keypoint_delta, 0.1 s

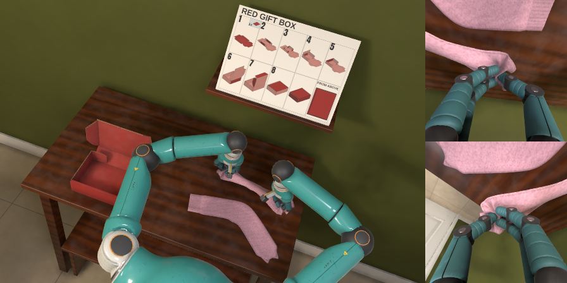R 422 1320 902, 24 96 12, -48 1 88, 0, tips 0 -6 146, 12 7 147, -12 6 146. L 225 1319 1043, 2 96 28, -99 -1 12, 0, tips 0 10 145, 12 -2 145, -12 -1 146. Base. Camera 1455, 10 74 66, 99 -13 0

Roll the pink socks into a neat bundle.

R494502491498501499498501499t500533478i500475486m500476486 L492503491501500498501500498t500471482i500521487m500524486 B500500500
